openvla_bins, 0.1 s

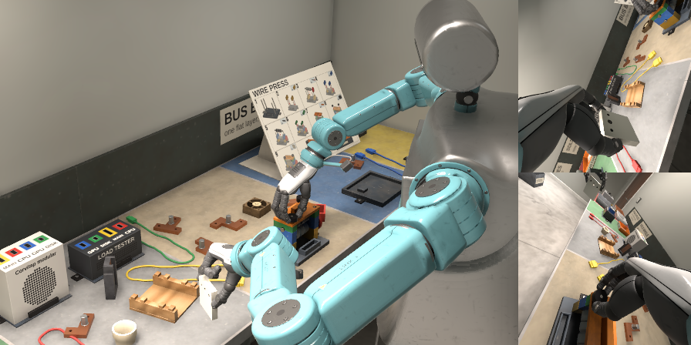R 83 107 1768, -1 89 45, -88 20 -42, 21, tips 14 29 124, 25 65 125, 6 66 125. L -98 225 1375, -45 78 44, 44 62 -65, 37, tips 15 -11 124, 15 -82 125, 6 -45 63. Base. Camera 1002, 1 -90 -44

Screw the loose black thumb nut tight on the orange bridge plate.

127 128 128 128 151 139 17 128 128 128 128 128 128 128 128 128 128 128 128 128 128 128 59 128 128 128 128 128 128 128 128 128 128 128 128
